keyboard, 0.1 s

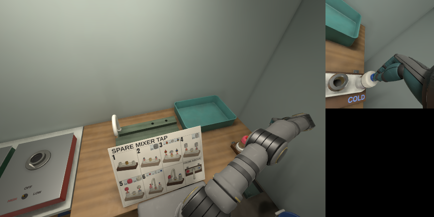R 607 613 486, 1 100 1, 35 -1 94, 0, tips 11 33 106, 14 41 105, 6 36 59. Base. Camera 761, 0 68 73, 100 0 0

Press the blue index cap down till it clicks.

-
